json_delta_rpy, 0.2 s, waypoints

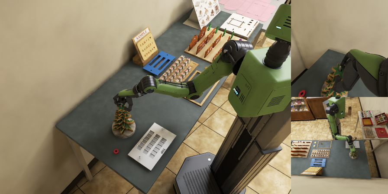R 584 -263 193, 33 26 -91, 67 -74 3, 22, tips 17 21 107, 17 72 108, 6 45 66, -10 42 59. Base. Camera 655 496 1159, -17 -63 -76, -97 25 1

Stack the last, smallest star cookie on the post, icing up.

{"arm": {"position": {"x": -1.7, "y": -0.2, "z": 22.3}, "rotation": {"roll": -0.4, "pitch": -0.7, "yaw": -0.2}, "grip": 0.29, "thumb": {"thumb_x": -2.1, "thumb_y": -4.0, "thumb_z": 0.0}, "index": {"index_x": -1.0, "index_y": 4.0, "index_z": -0.5}, "middle": {"middle_x": 0.0, "middle_y": 0.0, "middle_z": 0.1}, "ring": {"ring_x": 0.0, "ring_y": -0.2, "ring_z": -0.8}}, "base": {"forward": -0.1, "left": 0.0, "turn_left": 0.0}}
